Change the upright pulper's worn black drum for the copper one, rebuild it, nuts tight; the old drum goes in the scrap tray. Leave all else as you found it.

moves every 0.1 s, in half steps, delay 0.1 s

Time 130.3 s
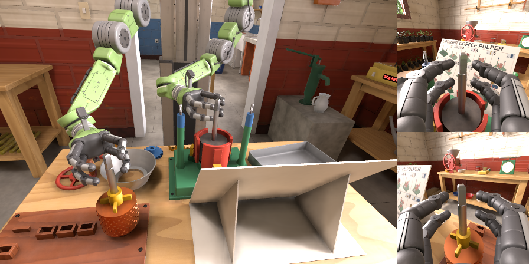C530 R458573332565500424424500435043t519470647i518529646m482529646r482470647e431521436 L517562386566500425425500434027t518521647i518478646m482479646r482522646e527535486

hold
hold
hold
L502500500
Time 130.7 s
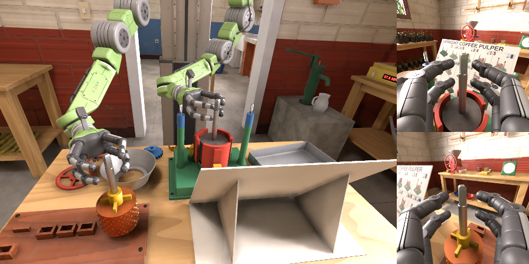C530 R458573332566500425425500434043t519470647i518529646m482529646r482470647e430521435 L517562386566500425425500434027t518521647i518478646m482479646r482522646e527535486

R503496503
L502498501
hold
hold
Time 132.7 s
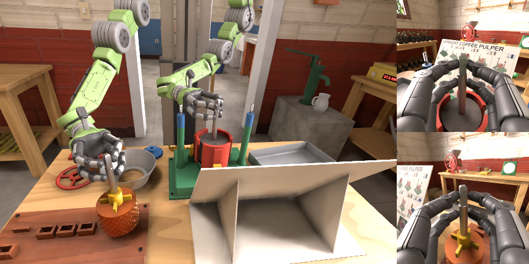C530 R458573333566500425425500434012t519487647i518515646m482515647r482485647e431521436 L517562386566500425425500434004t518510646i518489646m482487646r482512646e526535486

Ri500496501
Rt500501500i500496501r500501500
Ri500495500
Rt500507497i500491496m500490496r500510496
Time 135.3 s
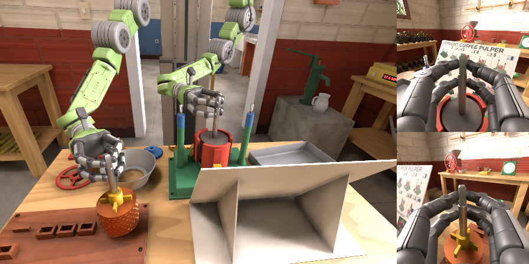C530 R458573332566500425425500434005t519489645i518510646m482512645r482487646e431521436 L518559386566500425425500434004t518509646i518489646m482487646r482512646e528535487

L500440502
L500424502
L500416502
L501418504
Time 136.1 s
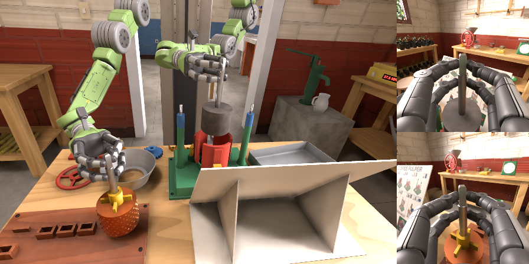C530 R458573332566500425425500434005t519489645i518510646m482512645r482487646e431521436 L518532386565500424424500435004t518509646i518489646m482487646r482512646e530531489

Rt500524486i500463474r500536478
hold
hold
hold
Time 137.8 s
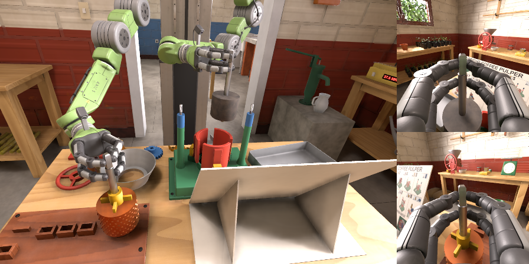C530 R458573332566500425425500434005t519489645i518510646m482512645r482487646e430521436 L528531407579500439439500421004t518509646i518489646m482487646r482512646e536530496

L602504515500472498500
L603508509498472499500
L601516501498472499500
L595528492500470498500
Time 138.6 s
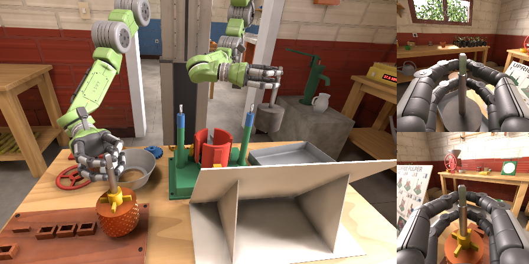C530 R458573332565500424424500435005t519489645i518510646m482512645r482487646e431521436 L566544407597499476476500403004t518509646i518489646m482487646r482512646e537533492

L522588470500486500500
L514586482499490502500
L509574494
L502558500500500502500
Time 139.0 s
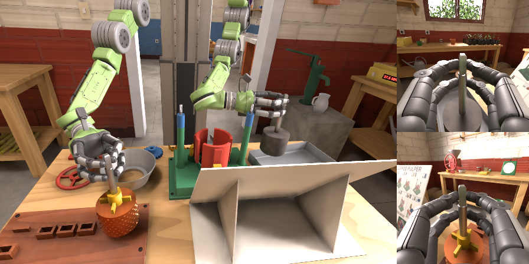C530 R458573332565500424424500435005t519489645i518510646m482512645r482487646e431521436 L572563400599499489489500401004t518509646i518489646m482487646r482512646e532534475

R499492506 L499544502t500476486i500536476m500538474
R499486506e502506510 L501528504
R501476504e504510518 L511510502499500506500
R500464502e507504521 L521500501501500514500e504500501
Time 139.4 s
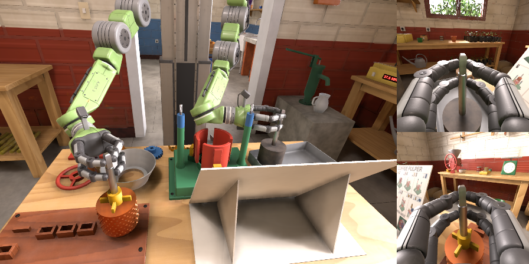C530 R458573333566500425425500434005t519489646i518510646m482512645r482487646e431522437 L572574400599499490490500401004t518509646i518489646m482487646r482512646e531535470

R502450501498506500500 L533494502503500522500
R503442503500512500500 L544496504502500526500
R506428507498522499500 L553500500503500530500
R508414508498530499500e537510586 L555502499503500532500e513502511
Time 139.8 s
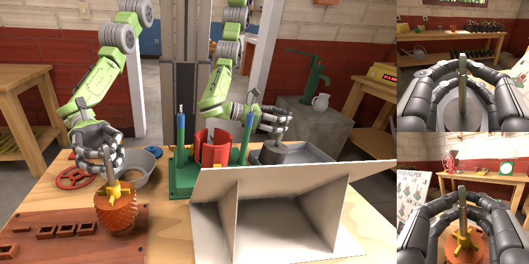C530 R458566332562501422422500438005t519489646i518510646m482512645r482487646e433523445 L579575399599513490490500401004t518509646i518489646m482487646r482512646e534535475

R520410522498534500500 L555506499503500532500
R532406538498536500500 L555510499502502534500
R543412553496532499500 L555512499502500536500
R552418564496528499500 L555512499504500536500
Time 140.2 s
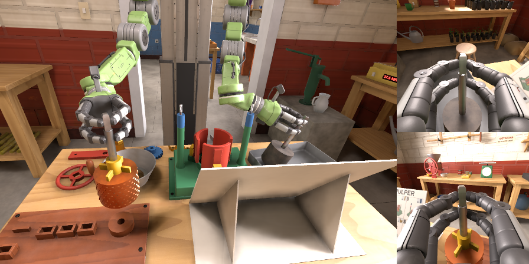C530 R461550336542502409409500458005t519489646i518510645m482512645r482487646e441523467 L591577398592537490489500401004t518509646i518489646m482487646r482512646e539535479

R559426566498526499500 L553512500504498534500
R563434565498522499500 L551510500502496534500
R572448563498516499500 L550512503502494534500
R582460559496510499500 L550516505502492534500
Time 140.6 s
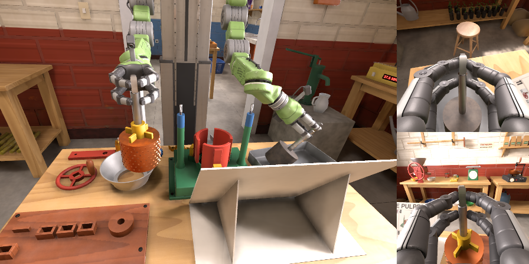C530 R473536350523502403403500477005t519489646i518510645m482512645r482487646e443523486 L602581397580560493492500400004t518509646i518489646m482487646r482512646e543533478

R589470553496504499500e492552510 L549520507502490536500e517490484
R594478550t500524487m500467480e496536499 L548524511500488537500e536478469
R591488555498498499500 L544528514500488537500
R586486562498496499500 L541530515498488535500
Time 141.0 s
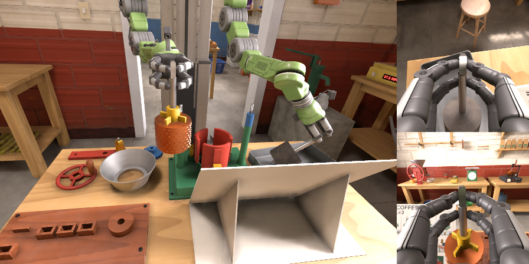C530 R492532362519501402402500481005t519489646i518510645m482512645r482487646e441533490 L613587398562578499499500400004t518509646i518489646m482487646r482512646e550530472

R578494570498496500500 L535532518498488533500
R568490572498496500500 L529532518498488533500
R557492567 L514530515497490531500
R546494557498496499500 L501530512497492530500
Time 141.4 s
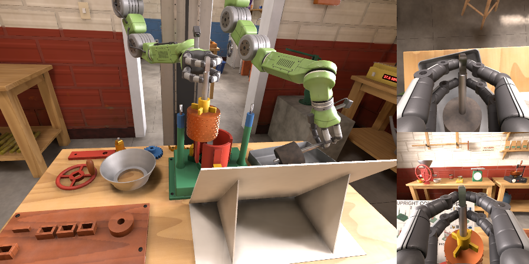C530 R509531376521501402402500479005t518489646i518510645m482512645r482487646e440534490 L621594401540591503508500400004t518509646i518489646m482487646r482512646e559527467

R533494546 L488530511498494527500
R522494532500498500500 L483528508497496523500
R510494518 L483526506497498521500
L484522504496498519500
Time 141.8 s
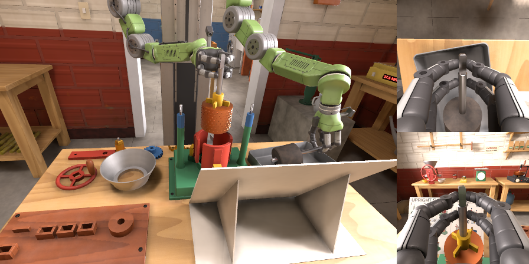C530 R518531386522500403403500478005t518489646i518509645m482512645r482487646e439535490 L620602403521598503513500401004t518509646i518489646m482487646r482512646e564526465

L489520505498500517500
L493516504497500515500
L497512503497500513500t500476487r501465479
L499508502498500509500
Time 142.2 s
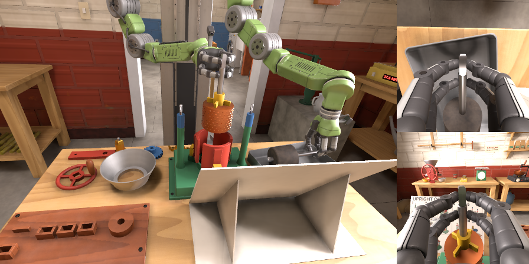C530 R518531386522501403403500478005t518489646i518509645m482512645r482487646e439534490 L618607403509600501513500401004t518509646i518489646m482487646r482512646e568525463

L499502502499500504500
hold
hold
hold
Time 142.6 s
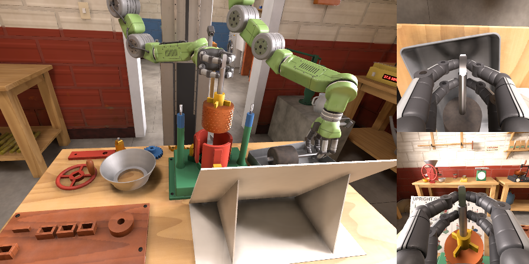C530 R518531386523501403403500477005t518489646i518509645m482512645r482487646e439534490 L618609403504600501513500401004t518509646i518489646m482487646r482512646e570525463

L497502503t500488494i500520490m500522489r500481491
Lt500499500i500501500m500501500r500499500
Lt500501500i500499500m500499500r500501500
Lt500501500i500499500m500499500r500501500
L497496503t500501499i500499499m500499499r500501499
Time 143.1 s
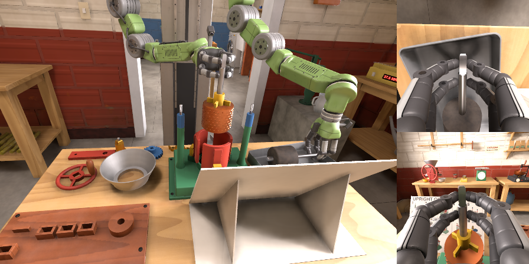C530 R518531386523501403403500477005t518489646i518509645m482512645r482487646e439534490 L618609403504600500514500401008t519511647i518487647m482485647r482514646e570525462

Lt500502499i500498499m500498499r500503499
Lt500510500i500492500m500492500r500509501
Lt500512501i500490501m500490501r500510501
Li500491501m500493501
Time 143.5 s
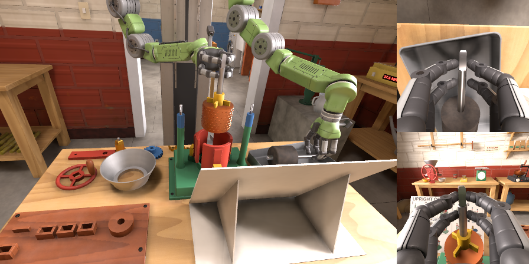C530 R518531386522501403403500478005t518489646i518509645m482512645r482487646e439534490 L618609403504600500513500401015t519516646i518484646m482482646r482517646e570525462

Lt500504500
hold
hold
R497502503 L497486503
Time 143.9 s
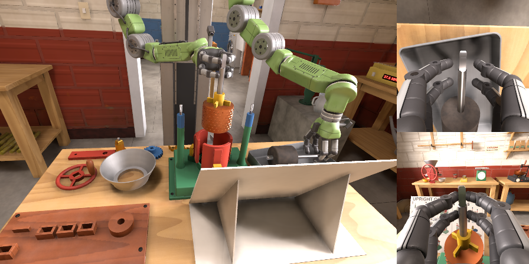C530 R518531386523501403403500477005t518489646i518509645m482512645r482487646e439534490 L618609403504600501513500401033t519525647i518476647m482476647r482524646e570525462

R497516503498500500500i500464475m500467481r500537477 L499466502
R495536503 L499440502
R495552503 L497420503500502500500
R497562503 L497412503500506502500
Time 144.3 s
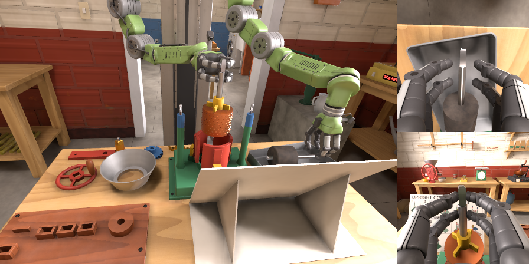C530 R518536386523500403403500477005t518489646i518509645m482512645r482487646e439536490 L618603404504600500514500401033t519525647i518475647m482476647r482525646e569524464

R499566502 L495414505500514502500
R499560502 L494428510500522502500
R499548502 L493444512502530501500
R499528502 L491460512502534501500
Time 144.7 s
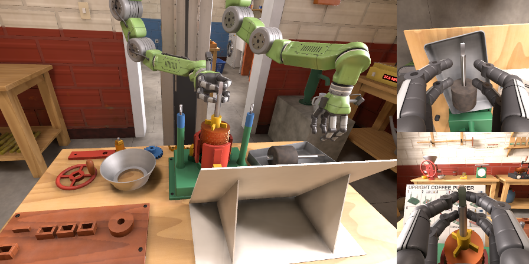C530 R518550386522500403403499478005t518489646i518509645m482512645r482487646e440539489 L617586404504600499504499400033t519525647i518475647m482476647r482525646e567520466

R497508505 L491470512500534502500
L491474512500534502500
R497494503 L491474512500534502500
L491476512500534502500
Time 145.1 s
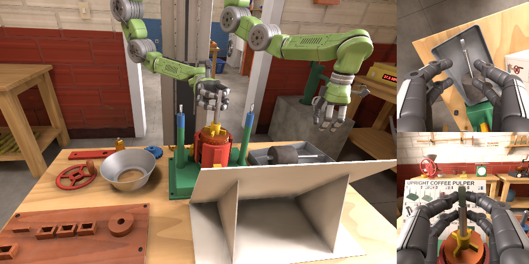C530 R518555386523500403403500477005t518489646i518509645m482512645r482487646e440540489 L616579406503600499478500402033t519525647i518475647m482476647r482525646e566517468

L491476512500534502500
R499494502 L491476512502534501500
L491474512502536501500
L489474513500536502500
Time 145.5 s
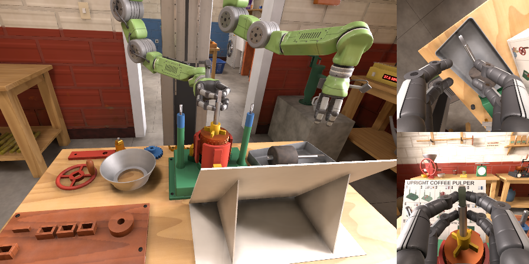C530 R518555386523500403403499477005t518489646i518509645m482512645r482487646e440540489 L614574409501600500454500411033t519525647i518475647m482476647r482525646e565515470

L491474512500534502500
L493480512500526502500
L496490507500512500500
hold
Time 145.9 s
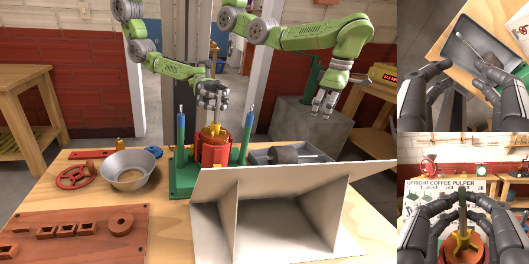C530 R518555386523500403403500477005t518489646i518509645m482512645r482487646e440540489 L612569411500600500434500425033t519525647i518475647m482476647r482525646e564512471

hold
hold
hold
L497496503
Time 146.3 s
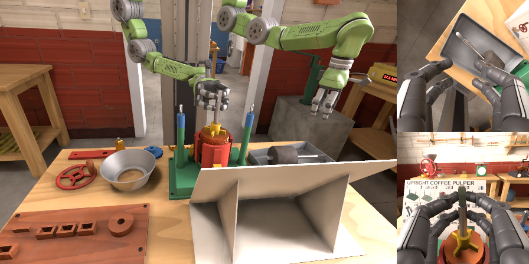C530 R518555386523500403403499477005t518489646i518509645m482512645r482487646e440540489 L612569411500600500433500426033t519525647i518475647m482476647r482525646e564512471

R495494503 L494496501
L494496501
R495494503
hold
hold
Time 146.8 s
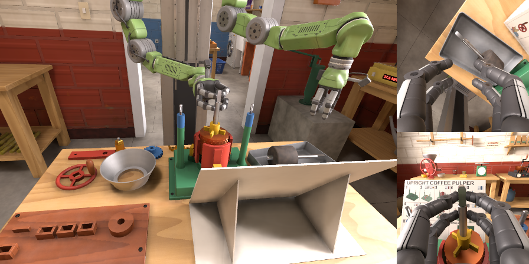C530 R518555386523500403403500477005t518489646i518509645m482512645r482487646e440540489 L612569411500600500433500426033t519525647i518475647m482476647r482525646e564512471

R499496502498500499500
R499500502497500497500
R499504502
R499506502
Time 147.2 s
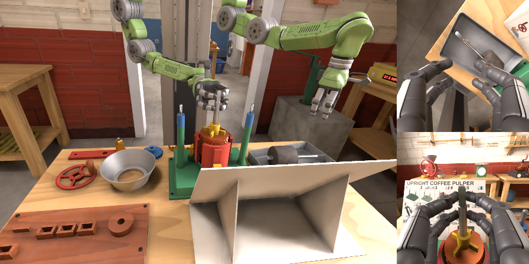C530 R518555386523499403403500477005t518489646i518509645m482512645r482487646e440540489 L612569411500600500433500426033t519525647i518475647m482476647r482525646e564512471

R499508502r500537475
R497508503
hold
hold
